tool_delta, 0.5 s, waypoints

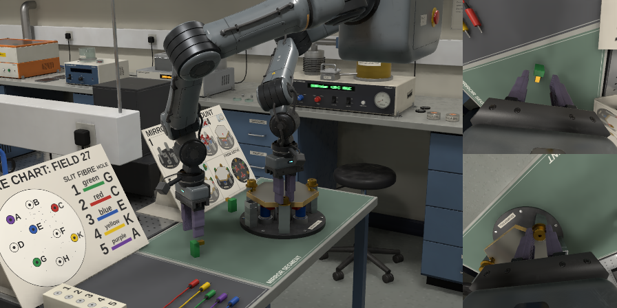R 132 581 1594, 0 100 0, -85 0 -53, 25. L -110 619 1478, 0 100 0, -52 0 86, 44. Base. Camera 695, -1 27 96, 100 2 0

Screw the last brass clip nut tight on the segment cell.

R500500500500501586476 L500500500 B500500500
